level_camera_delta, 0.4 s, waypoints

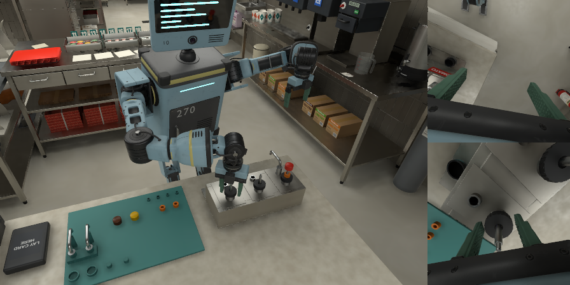R 76 766 722, 0 100 0, 96 0 -28, 55. L 384 609 1130, 0 100 0, 84 0 54, 110. Base. Camera 906, 1 60 80, 100 -2 0

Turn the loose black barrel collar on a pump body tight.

R500500500500403500500 L500500500 B500500500
